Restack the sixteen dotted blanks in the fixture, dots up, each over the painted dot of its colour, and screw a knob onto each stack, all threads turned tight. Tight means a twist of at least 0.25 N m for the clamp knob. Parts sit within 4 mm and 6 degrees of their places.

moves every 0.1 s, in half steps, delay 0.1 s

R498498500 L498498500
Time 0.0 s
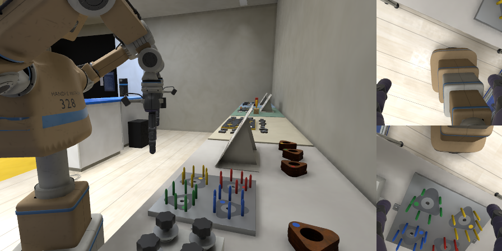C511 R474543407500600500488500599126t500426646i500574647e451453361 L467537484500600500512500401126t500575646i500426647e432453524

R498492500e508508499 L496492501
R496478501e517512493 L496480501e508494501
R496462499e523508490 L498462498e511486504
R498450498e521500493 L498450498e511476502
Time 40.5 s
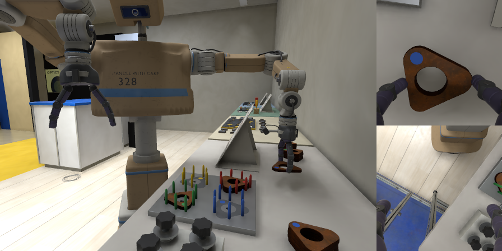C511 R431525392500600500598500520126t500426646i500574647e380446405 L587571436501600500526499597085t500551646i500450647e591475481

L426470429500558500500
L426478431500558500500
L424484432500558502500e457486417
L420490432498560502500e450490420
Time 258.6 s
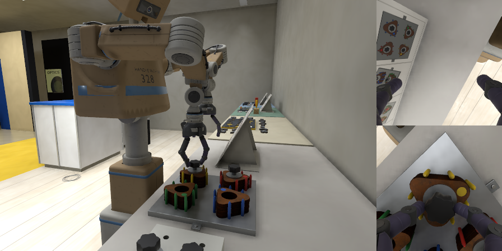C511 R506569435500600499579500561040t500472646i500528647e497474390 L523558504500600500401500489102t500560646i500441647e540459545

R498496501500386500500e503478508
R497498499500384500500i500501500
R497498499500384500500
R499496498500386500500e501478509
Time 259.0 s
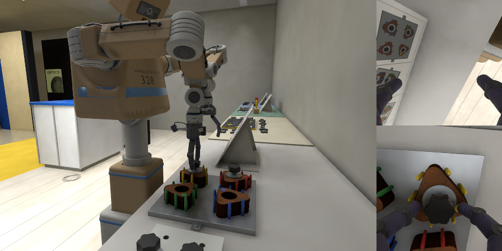C511 R506569435500600500508500600049t500467646i500532647e498470391 L523558504500600500401500489102t500560646i500441647e540459545

R497498499500388500500
R497496499500388500500
R497496499500384500500e500478512
R497498499500386500500
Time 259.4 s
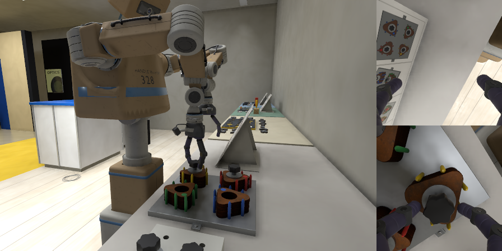C511 R506569435500600500432500573049t500467646i500532647e498466394 L523558504500600500401500489102t500560646i500441647e540459545

R497498499500384500500
R497498499500386500500e500482512
R497498499500386500500
R497496499502386499500
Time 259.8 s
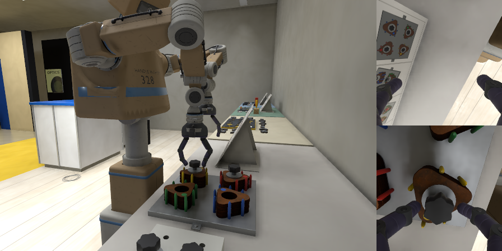C511 R506569435500600500400500498049t500467646i500532647e498462397 L523558504500600500401500489102t500560646i500441647e540459545

R497496499502386499500e498478516
R497498499500386500500e500492507
R498498501500384500500
R499498498500384500500e500502500
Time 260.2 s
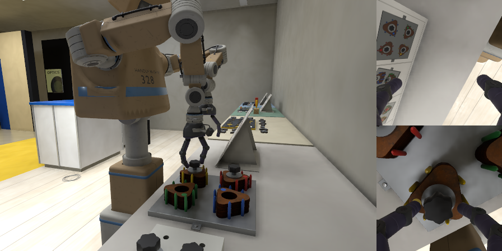C511 R506569435500600500435500424049t500467646i500532647e498459398 L523558504500600500401500489102t500560646i500441647e540459545

R499498498500386500500e500500500
R497498499500386500500
R497496499500384500500e501504497
R497496499502384499500
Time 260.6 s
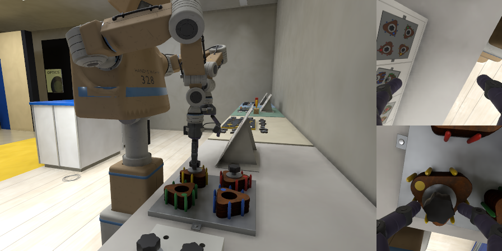C511 R506569435499600500512500401049t500467646i500532647e498459399 L523558504500600500401500489102t500560646i500441647e540459545

R497498499502384499500e499504496
R497498499500386500500t500506500i500494500
R497498499500384500500t500512500i500488500
R497496499500392500500t500512500i500488500
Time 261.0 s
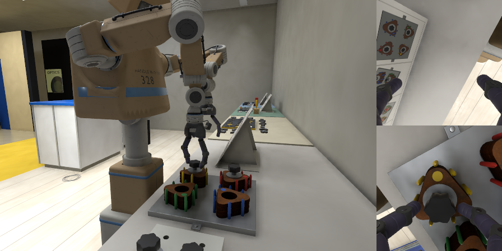C511 R506569435500600500582500443044t500470646i500530647e498458400 L523558504500600500401500489102t500560646i500441647e540459545

R497498499500434500500t500502500i500496499
R497498499500474500500t500508497i500484495
Rt500517493i500472488
Rt500522491i500467485
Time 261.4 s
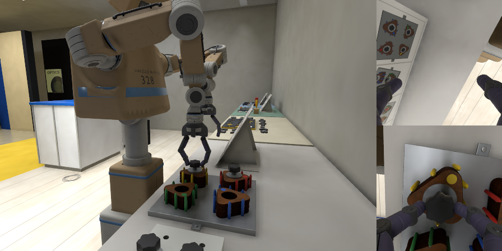C511 R506569435500600499598500481033t500475646i500525647e498456402 L523558504500600500401500489102t500560646i500441647e540459545

R498498501500508500500
R498496501500548500500t500522491i500466485
R497496499500590500500
R497496499502610499500
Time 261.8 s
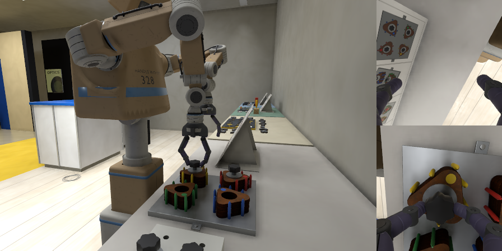C511 R506569435499600499591500459032t500476645i500524646e498458400 L523558504500600500401500489102t500560646i500441647e540459545

R497496499499614498500
R497496499500616500500
R497496499500616500500
R497496499500612500500
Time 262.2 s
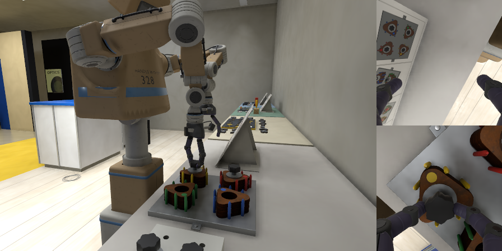C511 R506569435499600500532501405032t500476645i500524646e498463395 L523558504500600499401500489102t500560646i500441647e540459545

R497496499500616500500e500516488
R497496499500616500500
R497496499498614501500
R497496499498614501500
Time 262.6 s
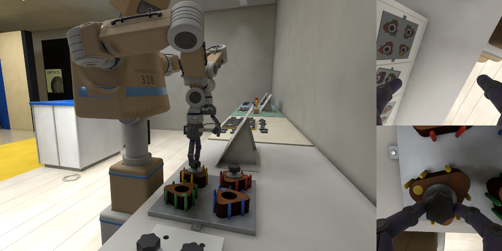C511 R506569435500600501451500413031t500476645i500524646e498467393 L523558504500600499401500489102t500560646i500441647e540459545

R496496498500616500500
R496496498500614500500
R496496498500614500500e498516494 Le499502498
R496496498498614501500
